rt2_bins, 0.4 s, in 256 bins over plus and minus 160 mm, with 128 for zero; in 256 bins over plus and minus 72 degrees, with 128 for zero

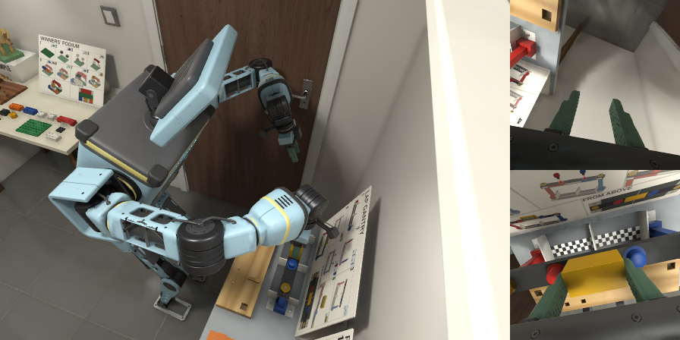R 571 -63 172, 0 0 -100, 0 -100 0, 71. L 469 275 212, 40 2 -92, -13 99 -4, 42. Base. Camera 581 -594 1030, -20 66 -73, 94 33 4

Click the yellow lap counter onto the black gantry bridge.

0 128 128 130 128 128 128 112 128 128 128 128 128 128 158 128 128 128
